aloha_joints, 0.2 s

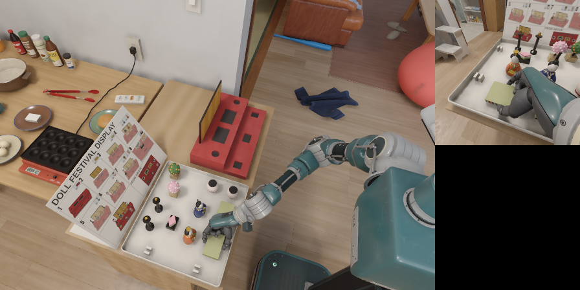R joints 17 36 -60 110 7 -44 83, 431 38 24, 1 56 -83, 100 0 1, 35, tips 15 13 124, 15 82 126, 6 44 72, -10 40 64, -21 39 58. Torso joints 719. Base. Camera 379 319 1004, 15 -57 -81, -95 -31 5
[0.296, 0.628, -1.045, 1.927, 0.117, -0.764, 1.446, 0.36, 0.015, 0.013, 0.124, 0.015, 0.082, 0.126, 0.006, 0.044, 0.072, -0.010, 0.040, 0.064, -0.021, 0.039, 0.058, 0.719, 0.000, 0.000, 0.000]

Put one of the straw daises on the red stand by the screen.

[0.298, 0.631, -1.043, 1.938, 0.122, -0.773, 1.445, 0.20, 0.016, 0.027, 0.122, 0.016, 0.069, 0.124, 0.006, 0.044, 0.069, -0.010, 0.040, 0.061, -0.020, 0.039, 0.056, 0.719, 0.000, 0.000, 0.000]
